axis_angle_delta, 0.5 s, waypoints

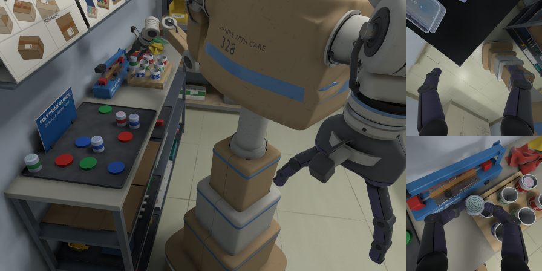R 46 -752 153, 12 -62 -77, -98 -18 -1, 34, tips 0 -25 146, 0 25 146. L 348 397 419, 0 0 -100, 0 -100 0, 126, tips 0 75 146, 0 -74 147. Base. Camera 638 462 722, -53 -58 -62, -77 63 6

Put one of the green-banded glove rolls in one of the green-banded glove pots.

right position: -8.7 -6.5 0.5; rotation: -0.02 0.02 -1.00 9.8; gripper: 2.0; thumb: 0.0 1.1 -0.3; index: 0.0 -1.7 -0.5
left position: 0.0 0.0 0.0
base: 0.0 0.0 0.0
